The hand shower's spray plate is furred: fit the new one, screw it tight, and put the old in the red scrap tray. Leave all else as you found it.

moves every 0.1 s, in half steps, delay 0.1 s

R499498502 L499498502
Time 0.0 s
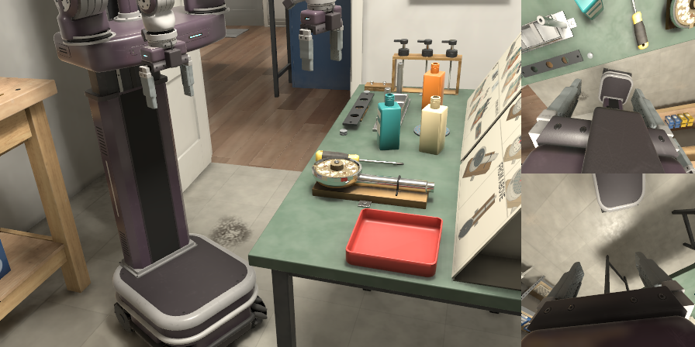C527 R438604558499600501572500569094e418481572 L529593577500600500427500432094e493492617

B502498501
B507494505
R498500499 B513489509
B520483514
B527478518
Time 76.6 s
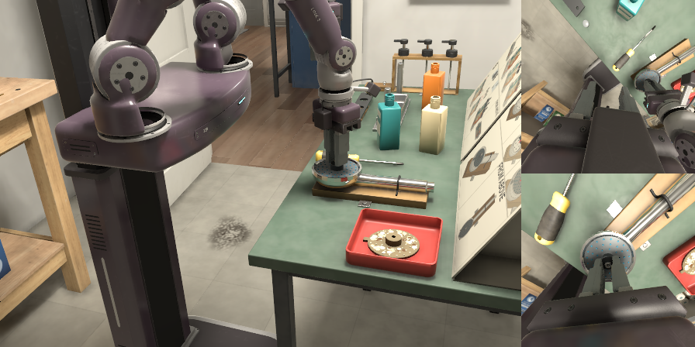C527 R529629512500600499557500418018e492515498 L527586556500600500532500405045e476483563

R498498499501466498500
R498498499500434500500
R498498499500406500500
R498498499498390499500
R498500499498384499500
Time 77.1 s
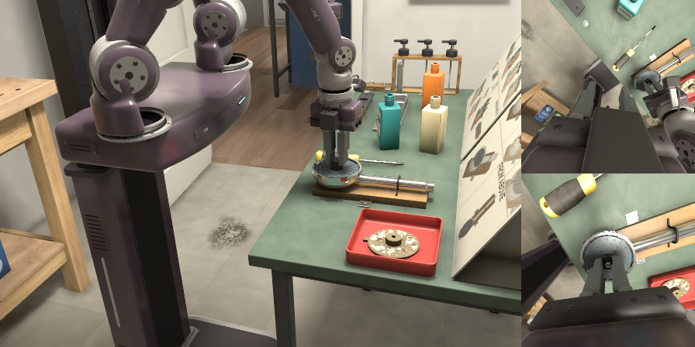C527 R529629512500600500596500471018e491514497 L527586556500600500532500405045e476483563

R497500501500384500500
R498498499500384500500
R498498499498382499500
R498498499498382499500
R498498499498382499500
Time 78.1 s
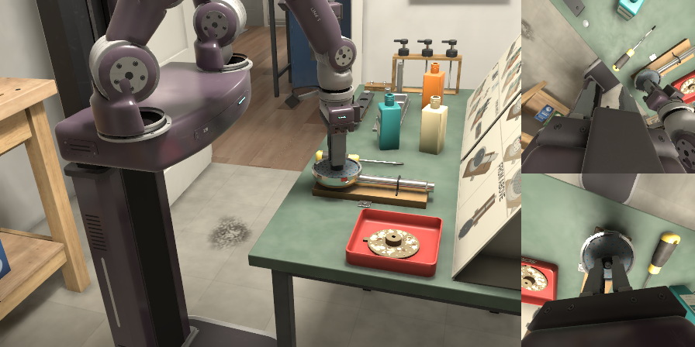C527 R529629512500600500476500597018e491514497 L527586556500600500532500405045e476483563

R496498498498384499500
R498498499500382500500
R498498499500382500500
R498498499498382499500
R498498499498384499500
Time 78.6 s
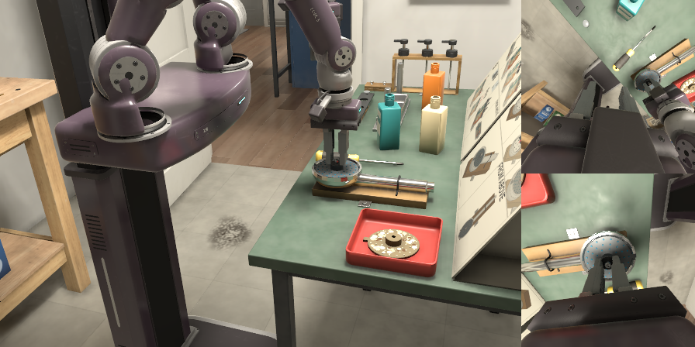C527 R529629512500600500401500512018e491514497 L527586556500600500532500405045e476483563

R498498499498382499500
R498498499498384499500
R498500499498384499500
R498500499500382500500
R498498499500382500500
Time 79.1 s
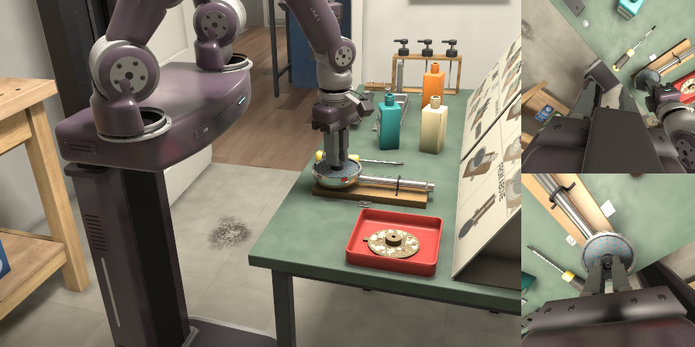C527 R529629512500600500445500416018e491515497 L527586556500600500532500405045e476483563

R498498499498388499500
R498498499498406499500
R497498501500430500482
R498498499500464500500
hold
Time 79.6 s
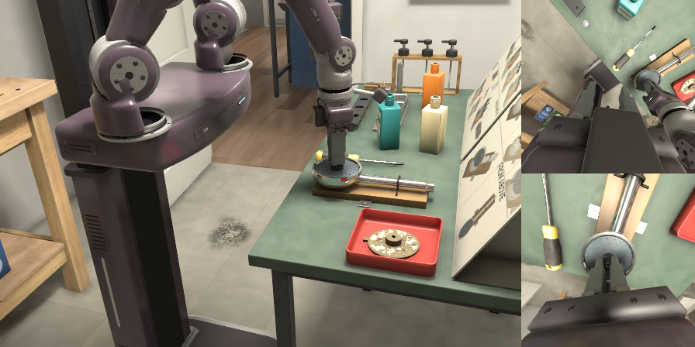C527 R529629512500600499516499401010e491514498 L527586556500600500532500405045e476483563

hold
R498498499501508498500
R498500499501536498500
R498500499502566501500
R498500499502592501500
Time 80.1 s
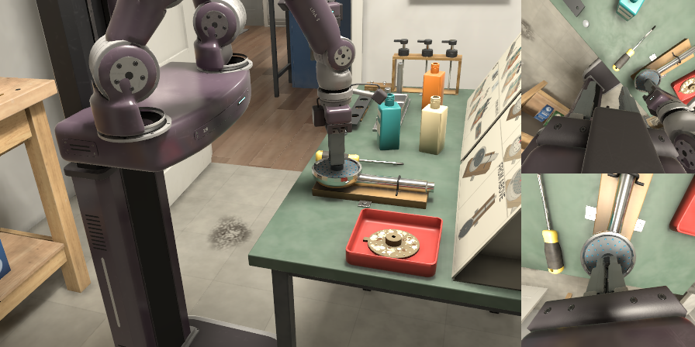C527 R529629512500600500491500400010e491514497 L527586556500600500532500405045e476483563

R498500499502610501500
R498500499500616500500
R498500499500618500500
R498500499502618501500
R498500499502618501500
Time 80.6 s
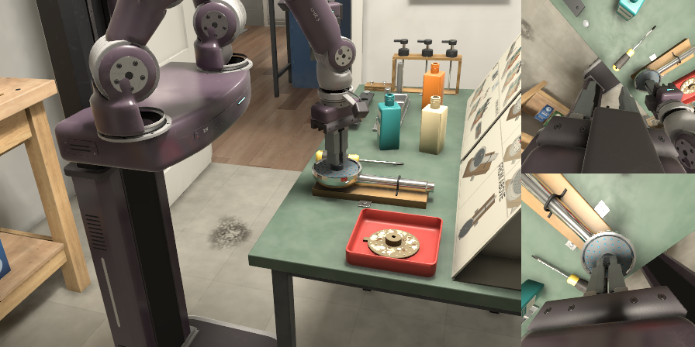C527 R529629512500600500408500461010e491514497 L527586556500600500532500405045e476483563

R498500499500616500500
R496500498500616500500
R496500498503618499500
R496500498503618499500
R496500498502616501500
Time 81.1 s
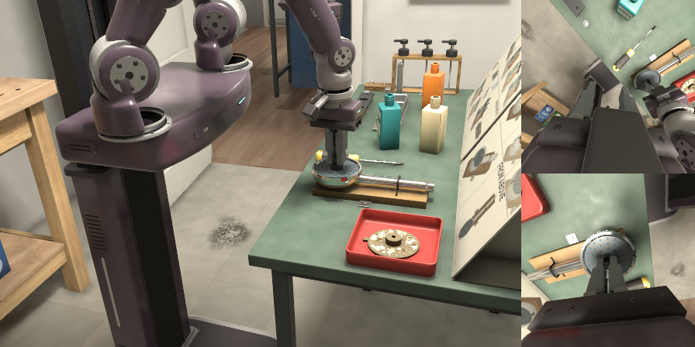C527 R529629512501600500424500565010e491514497 L527586556500600500532500405045e476483563

R496500498502616501500
R496500498502618501500
R496500498502618501500
R496498498502618501500
R496498500502616501500
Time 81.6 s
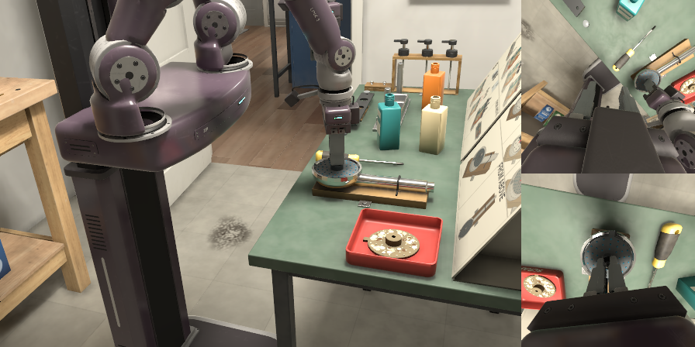C527 R529629512500600500524500597010e491514497 L527586556500600500532500405045e476483563

R496498500502616501500
R496498500503618499500
R497500501503616499500
R497500501502618501500
R497500501502618501500
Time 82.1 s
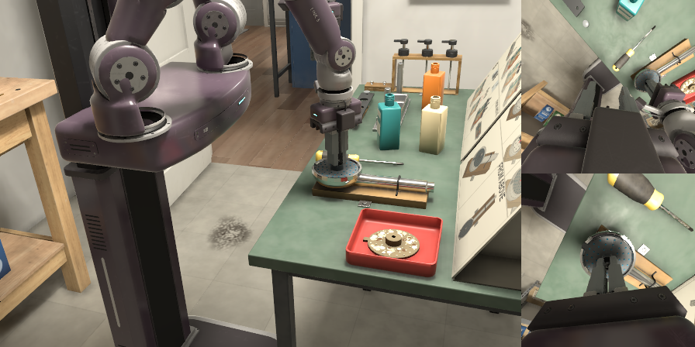C527 R529629512500600500594500533010e491514497 L527586556500600500532500405045e476483563

R497500501502618501500
R498498499501616498500
R498498499501612498500
R498498499502594501500
R498498499502570501500
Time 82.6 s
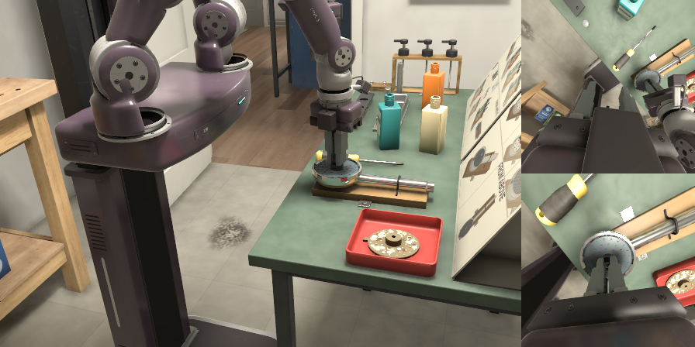C527 R529629512500600500570500428010e491515497 L527586556500600500532500405045e476483563

R498498499500536500500
hold
hold
R498498499500500500510
R498498499500500500508
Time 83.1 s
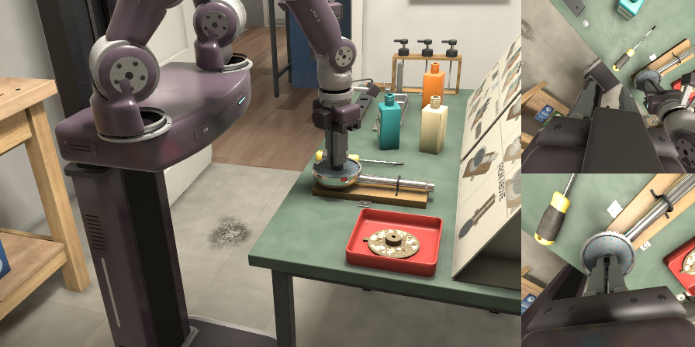C527 R529629512500600500557500418020e491515497 L527586556500600500532500405045e476483563

hold
R498500499501478498500
R497500501501450498500
R496498498498420499500
R498498499498398499500
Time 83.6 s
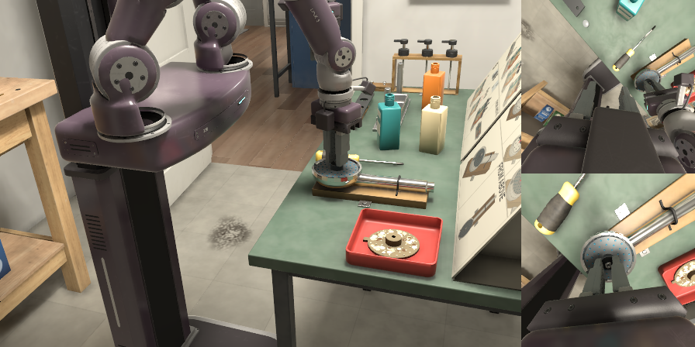C527 R529629512500600500582500443018e491515497 L527586556500600500532500405045e476483563

R498498499500388500500
R498498499500382500500
R498498499498382499500
R498500499498384499500
R498500499498382499500
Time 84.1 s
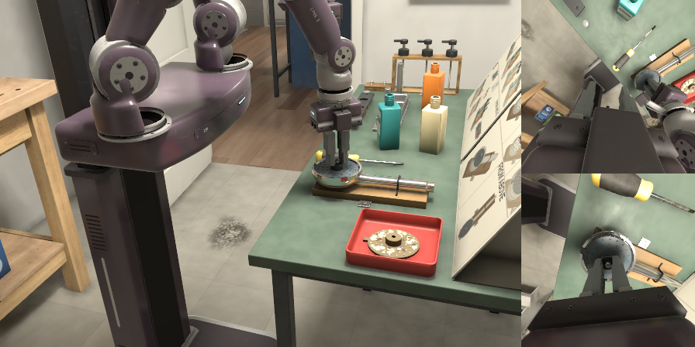C527 R529629512500600500589500546018e491515497 L527586556500600500532500405045e476483563

R498498499500384500500
R498498499499382502500
R498498499498382499500
R498498499498382499500
R496498498498384499500
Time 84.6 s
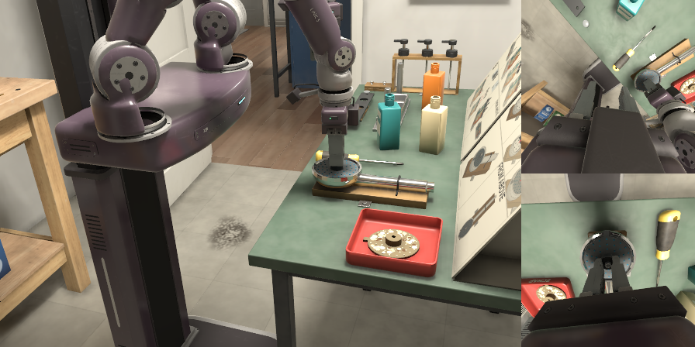C527 R529629512500600500510500600018e491515497 L527586556500600500532500405045e476483563

R498500499498384499500
R498500499498384499500
R498498499499384502500
R498498499499382502500
R498498499498384499500
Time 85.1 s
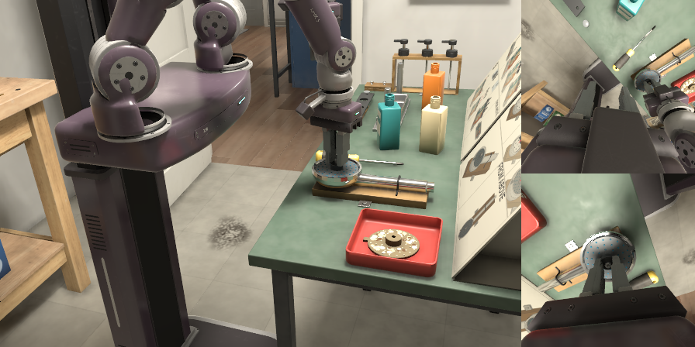C527 R529629512499600500410499544018e492515497 L527586556500600500532500405045e476483563

R498498499499382497500
R496498500498384499500
R496498498498382499500
R498498499500384500500
R498500499500384500500
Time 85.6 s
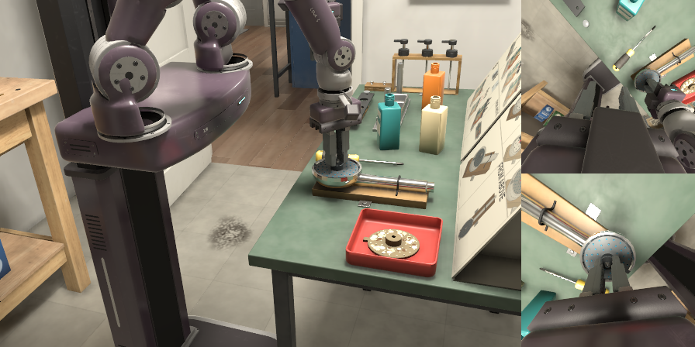C527 R529629512500600500420500439018e491515497 L527586556500600500532500405045e476483563

R498500499498384499500
R498498499498384499500
R498498499500396500500
R498498499500416500482
R498498499500450500500
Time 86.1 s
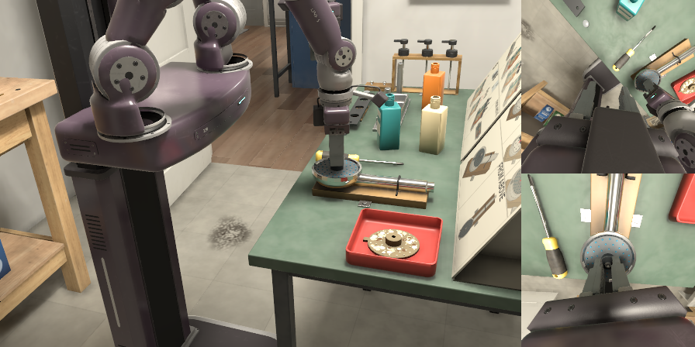C527 R529629512500600500506500400010e491515497 L527586556500600500532500405045e476483563

R498498499501480498500
hold
hold
R498498499500522500500
R498498499500550500500
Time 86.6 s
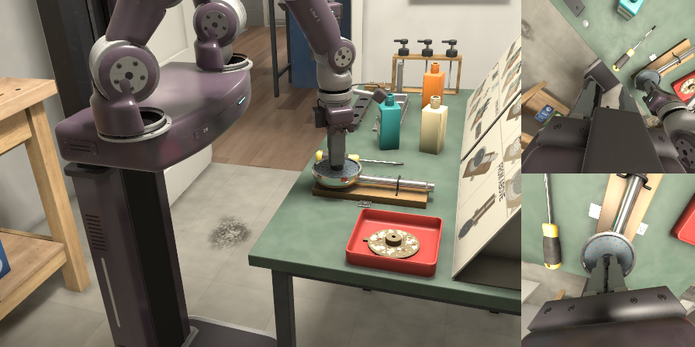C527 R529629512500600500509500400010e491515497 L527586556500600500532500405045e476483563

R498498499500580500500
R498498499502602501500
R498498499502614501500
R498498499500616500500
R498498499500616500500
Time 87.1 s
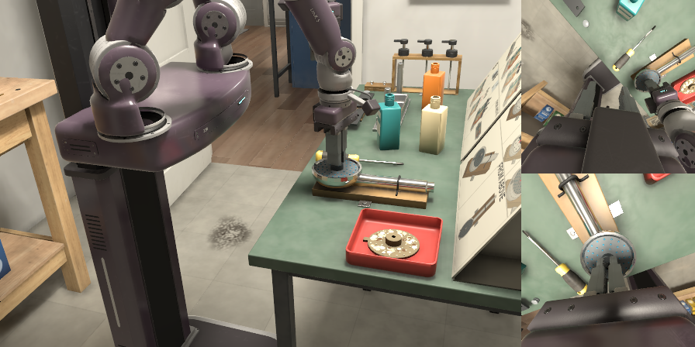C527 R529629512500600500425500434010e491515497 L527586556500600500532500405045e476483563

R498498499502616501500
R498498499502618501500
R496498498500618500500
R496498498500616500500
R496498498502616501500
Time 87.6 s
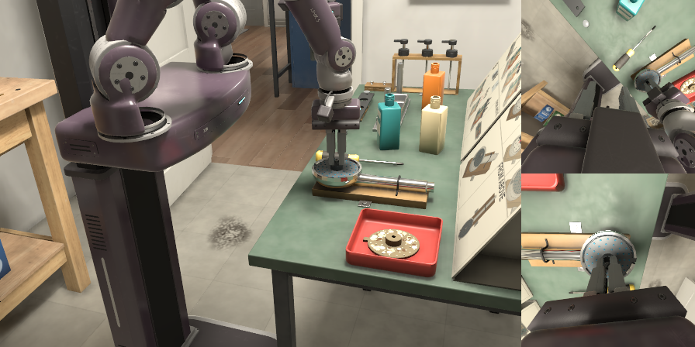C527 R529629512500600500403500526010e491515498 L527586556500600500532500405045e476483563

R496498498503618499500
R496498498502618501500
R496498498502616501500
R496498498502618501500
R496498498502618501500
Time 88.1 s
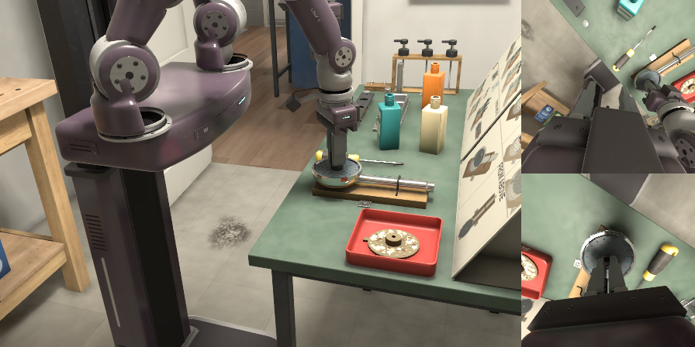C527 R529629512500600500492500600010e491515497 L527586556500600500532500405045e476483563

R496498500502616501500
R496498500502616501500
R496498500501616498500
R496498500501618498500
R496498500502616501500
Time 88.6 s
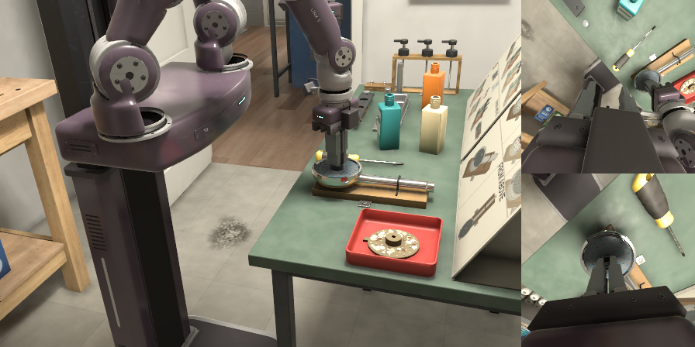C527 R529629512501600499585500552010e491515498 L527586556500600500532500405045e476483563

R497498501502616501500
R497498501503618499500
R497498501503618499500
R497498501503614499500
R497498501500604500500
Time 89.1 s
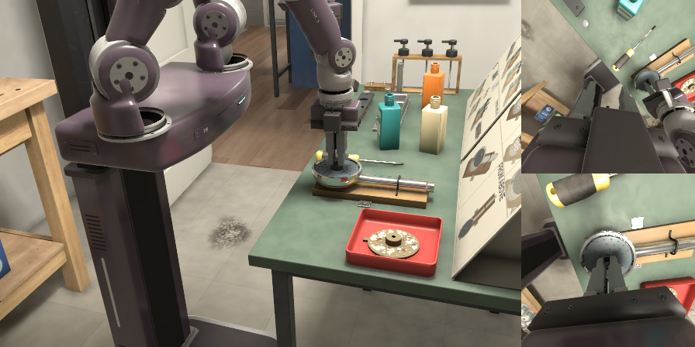C527 R529629512500600500586500448010e491515497 L527586556500600500532500405045e476483563

R497498501500584500500
R498498499500552500500
R498498499500520500500
hold
hold
